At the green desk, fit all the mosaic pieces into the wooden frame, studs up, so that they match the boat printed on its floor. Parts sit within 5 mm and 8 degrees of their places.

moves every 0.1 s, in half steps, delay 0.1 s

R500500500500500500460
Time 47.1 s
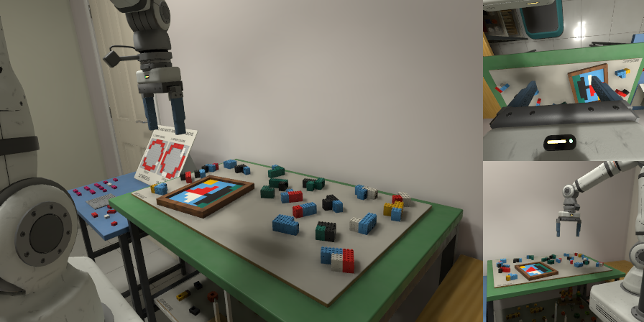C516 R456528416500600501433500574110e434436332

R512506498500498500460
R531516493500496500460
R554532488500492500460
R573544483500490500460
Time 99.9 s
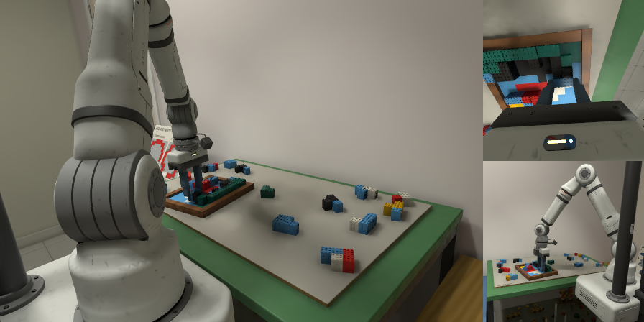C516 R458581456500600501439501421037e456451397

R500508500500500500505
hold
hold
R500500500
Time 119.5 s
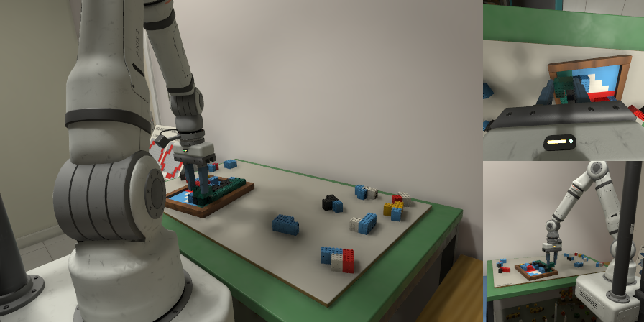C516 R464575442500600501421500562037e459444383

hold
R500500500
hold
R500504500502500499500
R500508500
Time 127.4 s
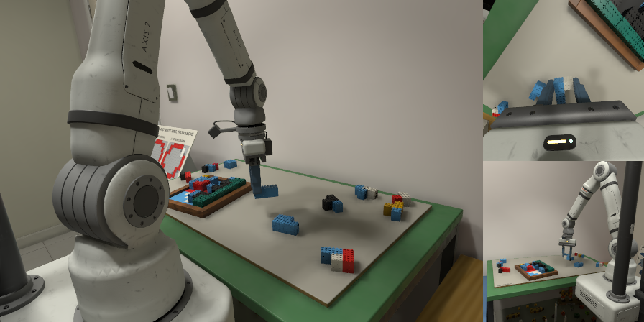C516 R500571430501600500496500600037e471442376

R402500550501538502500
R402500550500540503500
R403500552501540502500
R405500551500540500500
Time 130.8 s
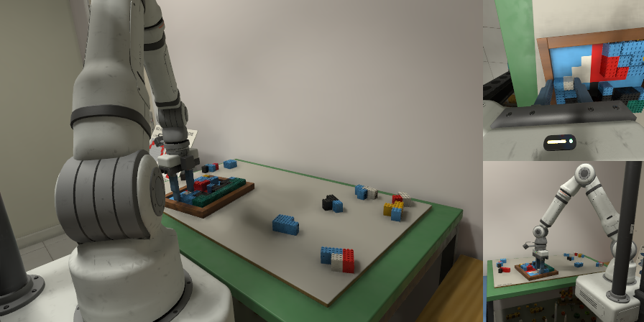C516 R451583455500600501561499579042e453451397

R522458493
R547468485500500500527
R575480478
R596488472500498500500
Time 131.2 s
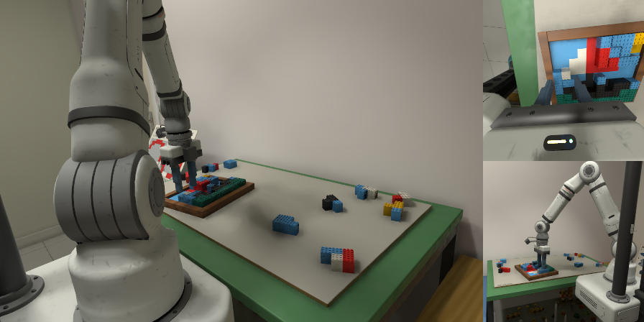C516 R456575454500600501561499579043e455448391

R607494468
R612498467
R612500467499498498500
R613500466
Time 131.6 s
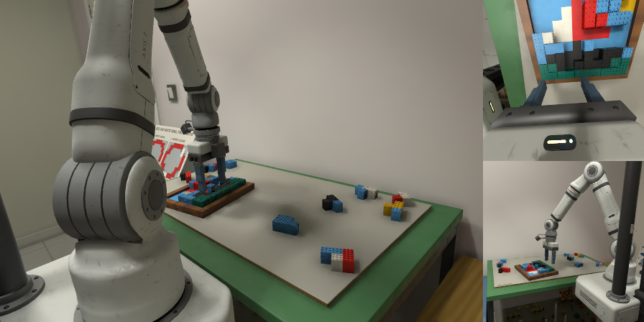C516 R474574449499600501560499580069e464446387

R613500466499498498500
R613500466
R612500467499498498500
R613500468
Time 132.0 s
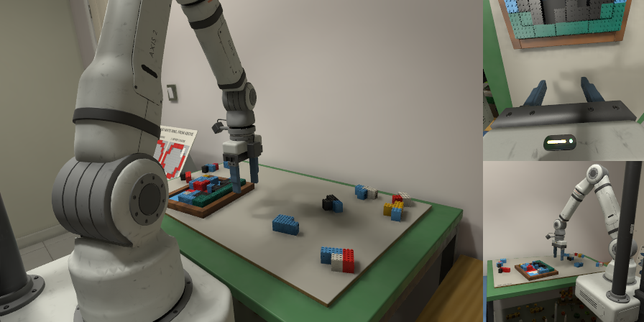C516 R499574441500600501559500580069e473446384

R613500468
R613500468502498499500
R612500467
R613500466499498498500
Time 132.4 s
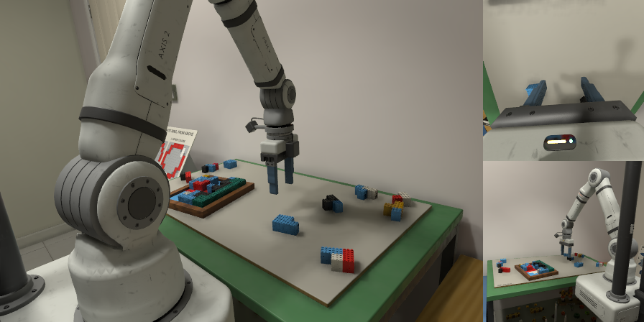C516 R522574434500600501559500581069e483448382

R615500467499498498500
R613500468
R613500468
R612500467499498498500
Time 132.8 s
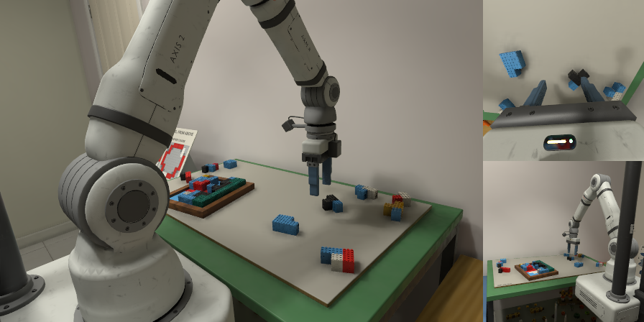C516 R546574427500600501557500582069e495452381

R612502467
R610502468
R606506469502498499500
R596512472
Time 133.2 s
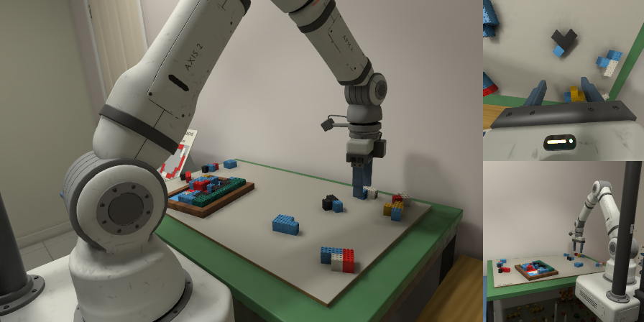C516 R569574420500600500557500582069e507458379

R572518478
R550522486499498498500
R525514493
hold
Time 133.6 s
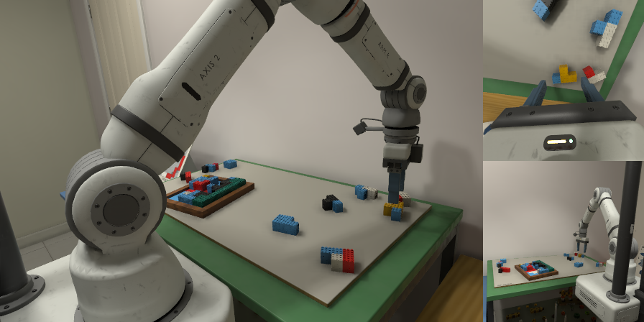C516 R583577416500600501556499583069e517466378

hold
hold
hold
hold
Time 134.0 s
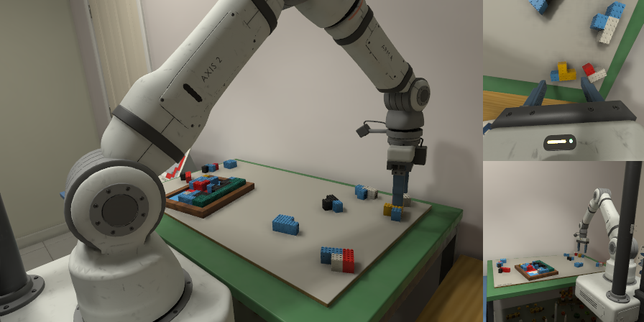C516 R586578415501600500555499583069e518466378

R500516500
R500530500
R500534500
R500526500
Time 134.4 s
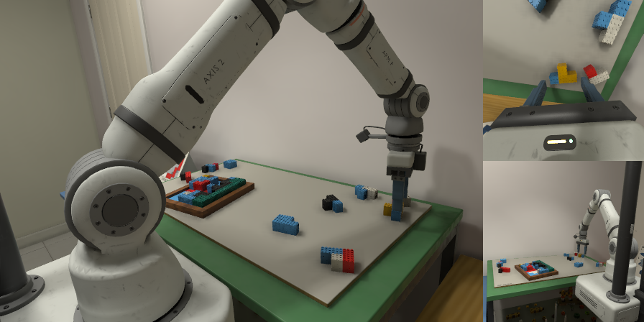C516 R586582415501600500555499583069e519468379

R497516500
R500510500
R500502500
hold
